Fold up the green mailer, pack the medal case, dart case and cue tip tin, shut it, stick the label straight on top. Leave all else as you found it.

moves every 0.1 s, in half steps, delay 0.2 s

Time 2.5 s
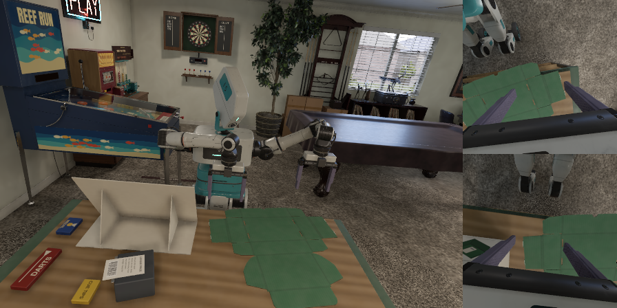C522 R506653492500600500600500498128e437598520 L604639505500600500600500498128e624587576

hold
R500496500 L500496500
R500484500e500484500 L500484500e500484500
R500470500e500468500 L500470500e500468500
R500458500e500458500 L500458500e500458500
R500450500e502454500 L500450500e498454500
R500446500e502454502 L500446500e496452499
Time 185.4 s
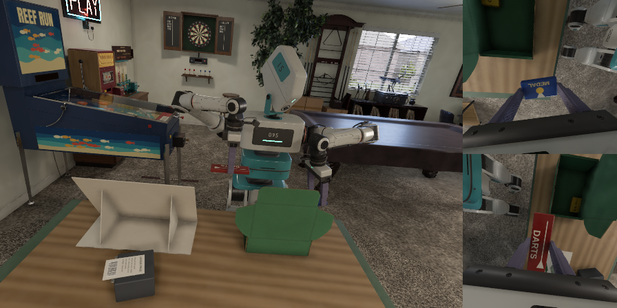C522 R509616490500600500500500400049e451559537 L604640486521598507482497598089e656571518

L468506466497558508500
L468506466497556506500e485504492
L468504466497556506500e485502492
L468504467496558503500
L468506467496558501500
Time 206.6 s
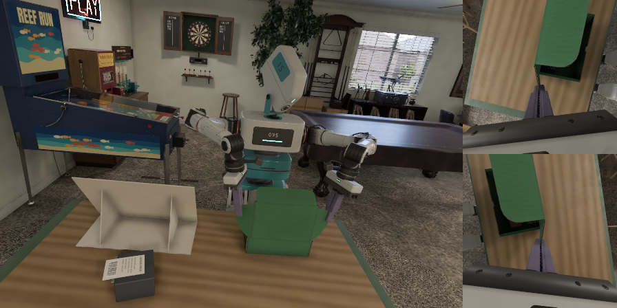C522 R520638447517598488452497412002e466567518 L599638448483598488449502586002e658582515

R534508533489588492500 L464508531489410507500
R534510529487584490500 L464510526485416508500
R533512525481578487500 L467512522481424510500
R527516524476566487500 L471516520474434511500
R519522525469548488500e533470510 L479522521468452510500
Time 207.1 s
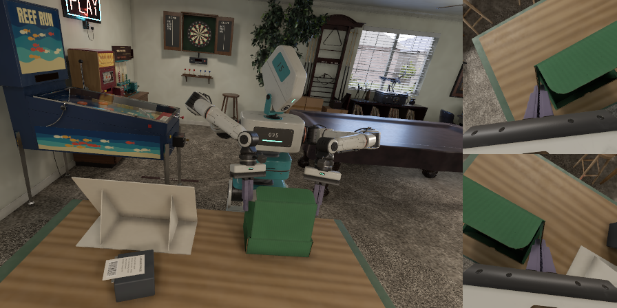C522 R528640455506595469404496471002e470555524 L591640456495595469403503526002e659577517

R511526524465530491500e514494500 L487526522465470507500
R503530521465516493500e502512488 L495528520463484503500
R500528518466506497500e497526479 L500526518466494499500
R498526516472500500500e492538471 L502522514470500498500
R497522510476498501500e490546468 L503520510474502497500
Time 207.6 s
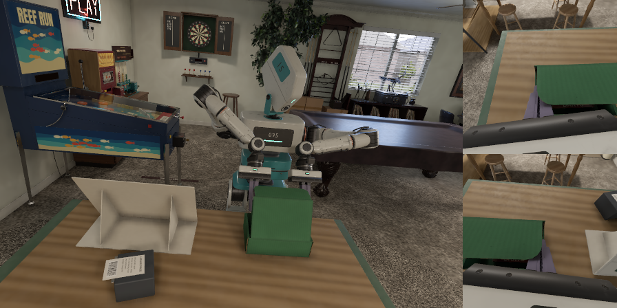C522 R533646461499580440400504508002e476550526 L586646462503580440401495488002e657577516

R495518507482496502500e491540475 L503516506480504495500
R495512505488496502500e492530485 L503510504486504496500
L504504503494502497500
hold
hold
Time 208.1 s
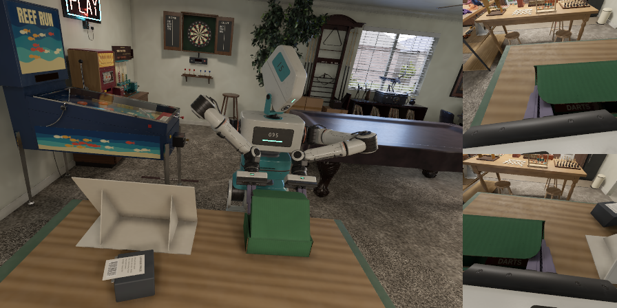C522 R532651464500564423400504504002e475559519 L586651465502564424400495493002e655581514

R498502500
R498502500500500500524
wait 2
R500502500500502498500
hold
R500498498
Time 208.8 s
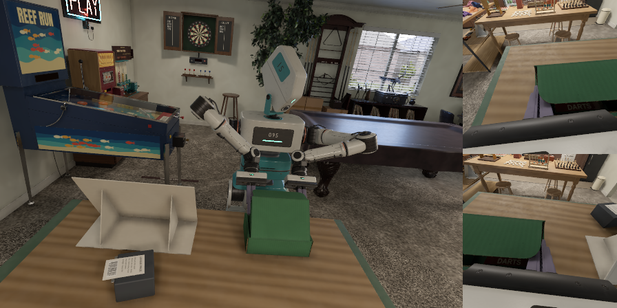C522 R532651464500564423400504503002e474560519 L586651465502564424400496494002e655581514

R500498500
R501502506e494508497 L498500500
R502508514e491520491
R501518526e492530485
R500524532
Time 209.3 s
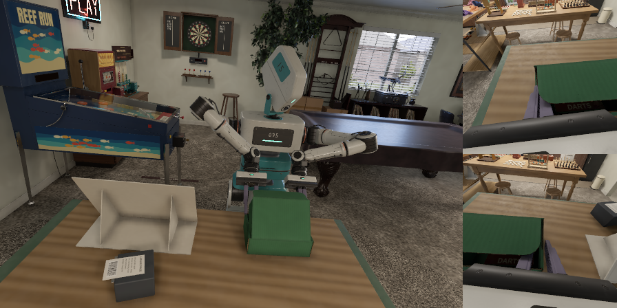C522 R532651465500564423400504504026e474561519 L587651465503565424400496493002e655581514

R499518522
R489510509502500500500
R469502502508500501500e453510518
R450496499518500500500e416514539
R434490499536500501500e393514562
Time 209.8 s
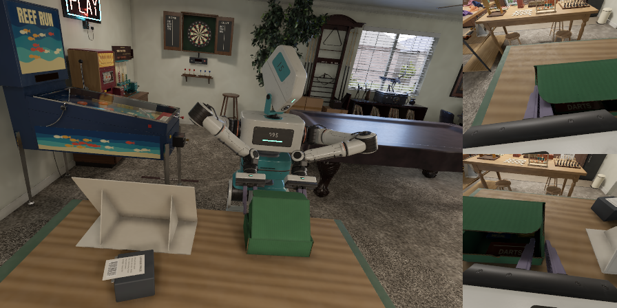C522 R531656471500565424400504504026e472566516 L587651465503565424400496493002e655581514

R436484499544500500500e407516564
R466488501528500500500e451512536
R492496501510498499500e491506509
hold
hold
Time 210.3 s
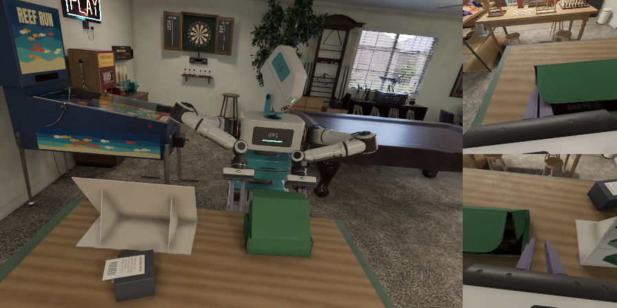C522 R517653471500583444400503505026e451570529 L587651465503565424400496493002e655581514

R527492538500498500540
R553478574504492499540
R546450579511480495540e490470527
R524428562517468490540e453480562
R507416521520460483540e432508574
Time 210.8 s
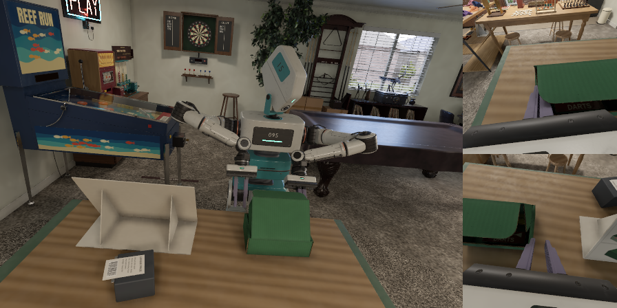C522 R523651478502584445400504502026e453568528 L587651465503565424400496493002e655581514

R501416476523458477540
R503432434520460472540
R510454409516464470537
R522478398514470470500
R534496398512474469500
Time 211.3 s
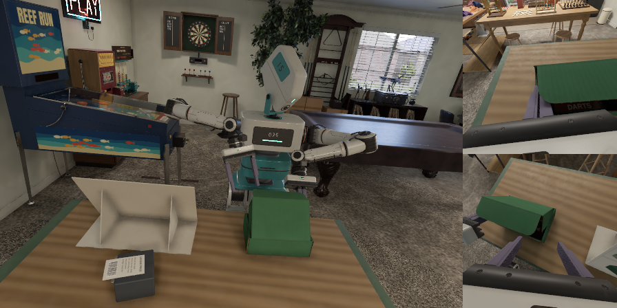C522 R526630479532589467407522470104e441570541 L587651465503565424400496493002e655581514

R545514401510478471500
R555528408510480471500
R565540418508482471500
R570550429508486473500
R569556449505490478500
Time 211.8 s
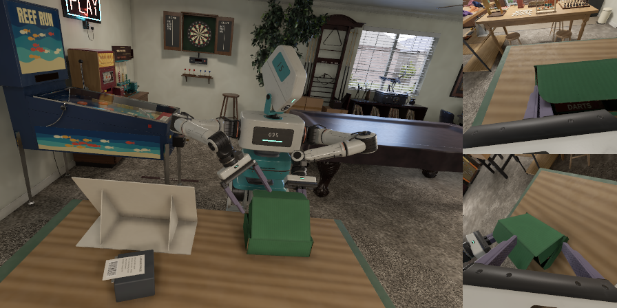C522 R536630452562578490427552454120e453582522 L587651465503565424400496493002e655581514

R565556468502492484500
R554550491501496490500
R541544508501498496500
R532540518e498512500
R527538522e491506505
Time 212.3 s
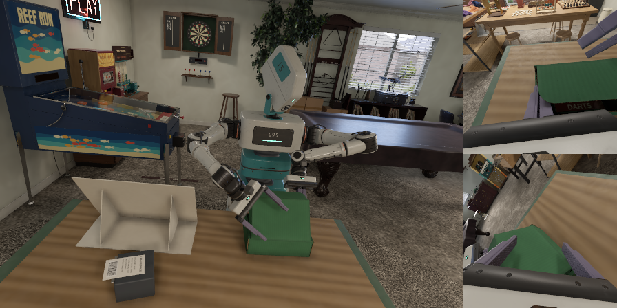C522 R554644441576565501444567451120e472598509 L587651465503565424400496493002e655581514

R516522514
R505508505
hold
hold
L500498500498500500522
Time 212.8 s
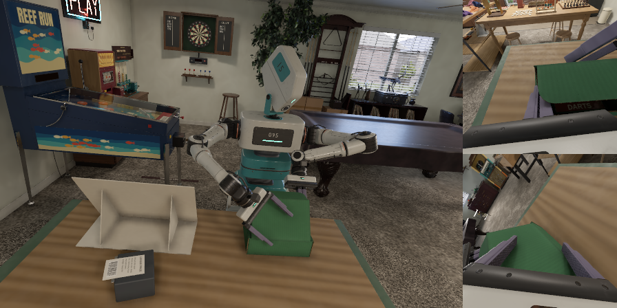C522 R560651444576565501444567451120e471600509 L587651465503565424400496493002e655581514

hold
hold
hold
hold
L500502500
hold
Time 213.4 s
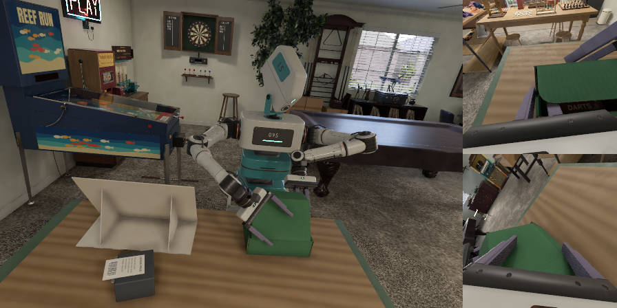C522 R560651444576565501444567451120e471600509 L587651465503564423400496493024e655581514

L499504506
L498506514
L497516526e491500495
L498524532e487506492
L501518522
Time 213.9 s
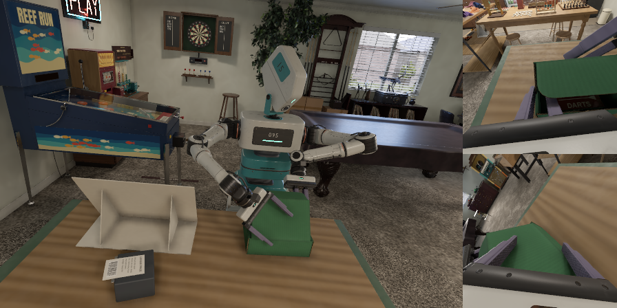C522 R560651444576565501444567451120e471600509 L586652467503564423400496493024e655582513

L507510511502500500500
L526504503506500501500
L546500502514500500500
L564492501534500499500
L570480505549502498500
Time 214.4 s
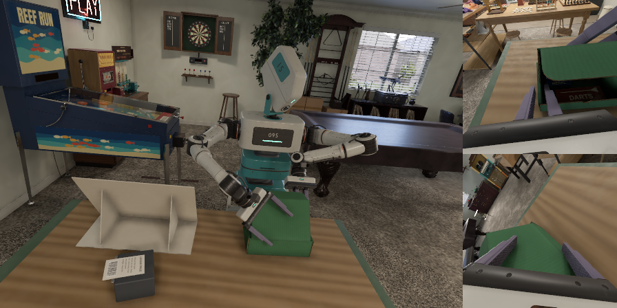C522 R559651444576564501444567451120e471600509 L590656471503566425400496493024e656583514

L547460526543516492500
L520448547531532482500e528450544
L501446551524542475500e506450527
L494450548524546475500
L487452541525548477500
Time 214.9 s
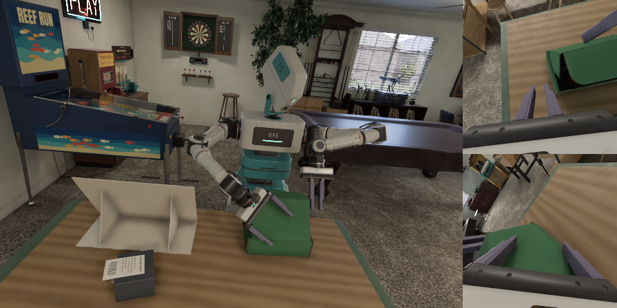C522 R560651444576564501444567451120e471600509 L602646478502587451401507509024e672573529

L481454536525550477500
L474456531525550479500
L470458526524550483500
L465460522524552487500
L460464515522554489500
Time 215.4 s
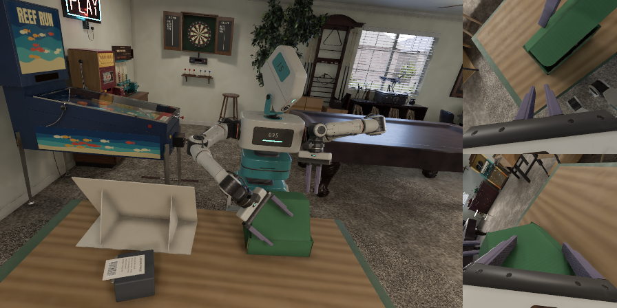C522 R560651444576564501444567451120e471600509 L597633488502596471419518555024e668565530

L457470508521554491500
L453474502521554493500
L448480495521554497500
L443486488520554499500
L436498479520552501500e426510462
